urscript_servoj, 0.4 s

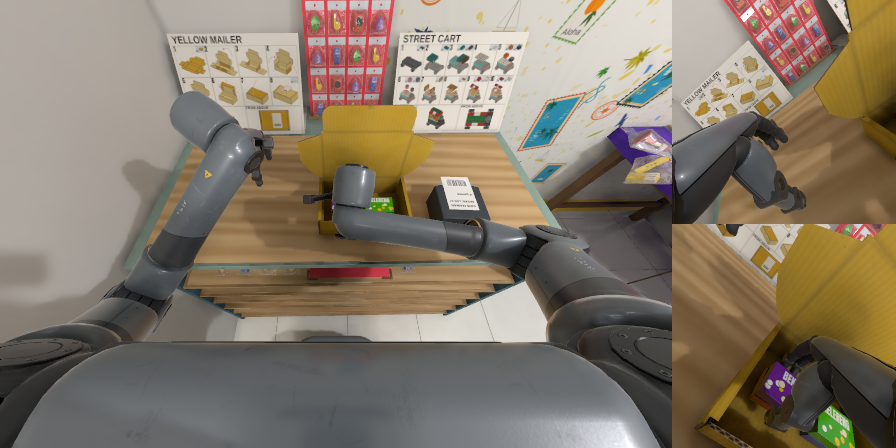R joints 42 39 -66 121 17 -90 80, 498 -17 45, -1 -2 -100, 100 1 -1, 59, tips 16 9 124, 27 84 125, 6 84 125, -16 84 121. L joints 20 32 -19 127 20 -99 39, 543 190 144, 0 -1 -100, -100 -2 0, 73, tips 16 -2 124, 28 -91 125, 6 -91 125, -17 -91 121. Torso joints 650. Base. Head 0 58. Camera 119 0 550, 53 0 -85, 0 -100 0
servoj([0.7354, 0.6786, -1.1576, 2.1162, 0.3010, -1.5706, 1.3996]) # right
rq_move(99) # right
set_thumb([0.016, 0.009, 0.124]) # right
set_index([0.027, 0.084, 0.125]) # right
set_middle([0.006, 0.084, 0.125]) # right
set_ring([-0.016, 0.084, 0.121]) # right
servoj([0.3552, 0.5588, -0.3381, 2.2124, 0.3405, -1.7223, 0.6844]) # left
rq_move(62) # left
set_thumb([0.016, -0.002, 0.124]) # left
set_index([0.028, -0.091, 0.125]) # left
set_middle([0.006, -0.091, 0.125]) # left
set_ring([-0.017, -0.091, 0.121]) # left
set_torso([0.650])
set_base([0.000, 0.000, 0.0000])
set_head([0.0013, 1.0125])

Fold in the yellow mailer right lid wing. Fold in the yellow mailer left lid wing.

servoj([0.7556, 0.6859, -1.1468, 2.1353, 0.3270, -1.5910, 1.4012]) # right
rq_move(92) # right
set_thumb([0.016, 0.008, 0.124]) # right
set_middle([0.006, 0.086, 0.125]) # right
set_ring([-0.016, 0.086, 0.121]) # right
servoj([0.3532, 0.5590, -0.3388, 2.2126, 0.3393, -1.7202, 0.6845]) # left
rq_move(61) # left
set_index([0.028, -0.092, 0.125]) # left
set_ring([-0.017, -0.092, 0.121]) # left
set_torso([0.651])
set_base([0.000, 0.000, 0.0002])
